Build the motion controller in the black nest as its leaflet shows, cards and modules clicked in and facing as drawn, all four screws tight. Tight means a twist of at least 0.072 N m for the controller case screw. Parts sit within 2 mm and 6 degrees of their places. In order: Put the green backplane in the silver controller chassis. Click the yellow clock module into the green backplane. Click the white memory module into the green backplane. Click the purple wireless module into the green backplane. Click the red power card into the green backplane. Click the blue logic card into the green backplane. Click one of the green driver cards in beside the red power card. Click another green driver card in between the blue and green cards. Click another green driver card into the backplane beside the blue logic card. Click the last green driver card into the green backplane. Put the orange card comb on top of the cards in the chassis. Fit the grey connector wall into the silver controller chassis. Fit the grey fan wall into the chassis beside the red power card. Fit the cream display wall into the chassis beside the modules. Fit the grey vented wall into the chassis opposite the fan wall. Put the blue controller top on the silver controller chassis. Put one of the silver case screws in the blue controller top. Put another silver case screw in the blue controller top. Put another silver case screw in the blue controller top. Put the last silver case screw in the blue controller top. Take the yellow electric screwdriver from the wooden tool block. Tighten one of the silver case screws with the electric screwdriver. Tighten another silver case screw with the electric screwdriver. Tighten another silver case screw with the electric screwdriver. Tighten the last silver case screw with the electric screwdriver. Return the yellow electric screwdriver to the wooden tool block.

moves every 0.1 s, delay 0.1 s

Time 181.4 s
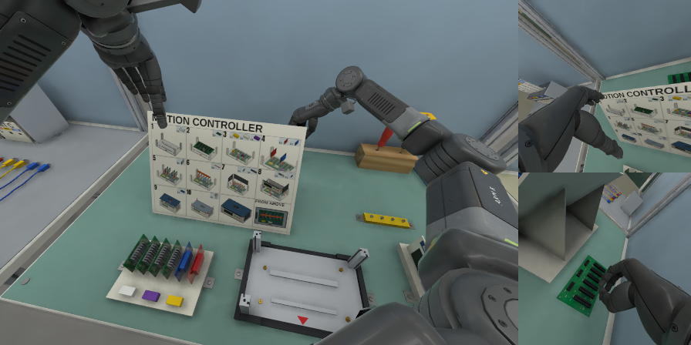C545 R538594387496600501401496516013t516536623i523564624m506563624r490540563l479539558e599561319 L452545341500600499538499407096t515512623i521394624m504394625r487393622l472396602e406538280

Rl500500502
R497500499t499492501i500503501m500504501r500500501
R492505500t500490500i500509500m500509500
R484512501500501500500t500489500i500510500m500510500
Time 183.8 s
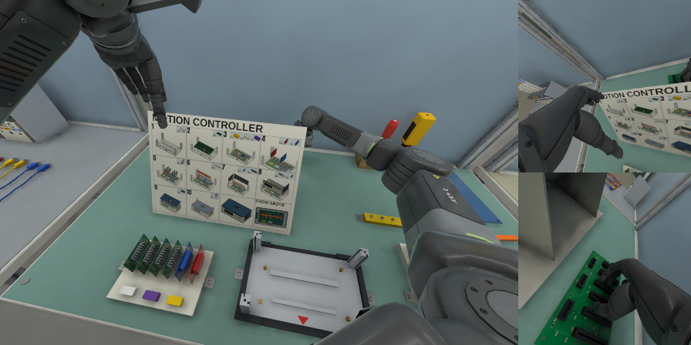C545 R519622391496600501402495520042t515518624i524576625m506575625r490540566l478539560e588572324 L452545341500600500538500407096t515512623i521394624m504394625r487393622l472396602e406538280

Rm500503501
hold
Rt500505500i500495500m500496500
Rt500510500i500489500m500491500
Rt500510498i500496499m500496499r500500499l501500499
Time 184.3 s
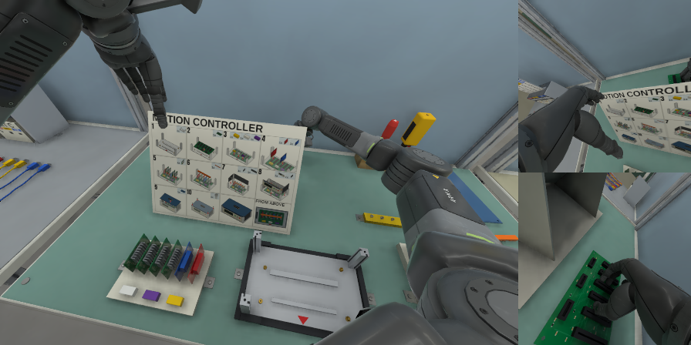C545 R519622391496600501402495520039t515519625i524573626m507573625r490540566l478539560e587572324 L452545342500600500538499407096t515512623i521394624m504394625r487393622l472396602e406538280

R500503498t501520495i499493498m499493497r500500497l501501498
Rt502529492i498489497m499489496l501500497
Rr500500497l501500497
R500498498t503528492i499486497m499486496r500500497
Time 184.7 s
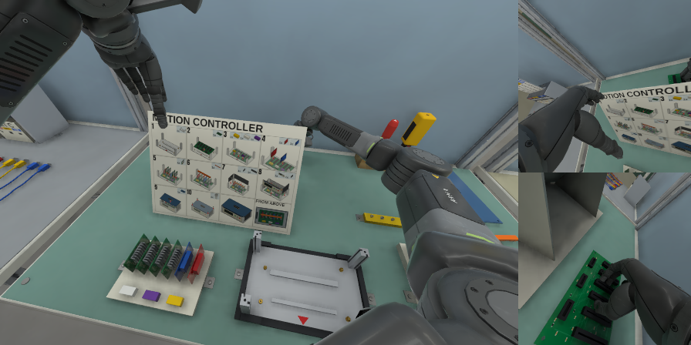C545 R519623391496600501402496520037t515521624i523573625m506573625r490540563l479539557e587572324 L452545342500600500538499407096t515512623i521394624m504394625r487393622l472396602e406538280

R499491498i499486497r500500497l500500498
R499484499r500500497l500500498
R500479499
R500482498t502528492r500501497l500501498
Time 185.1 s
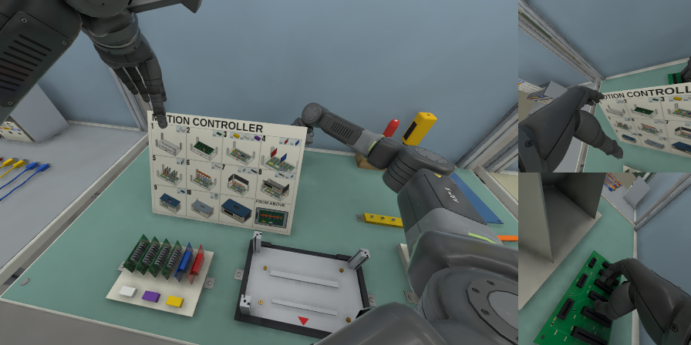C545 R519618390496600501402496520036t515521624i524573625m506572625r490540560l479539554e588571324 L452545341500600499538499407096t515512623i521394624m504394625r487393622l472396602e406538279

R500490498
R499495499
Rr500501499l500501499
hold
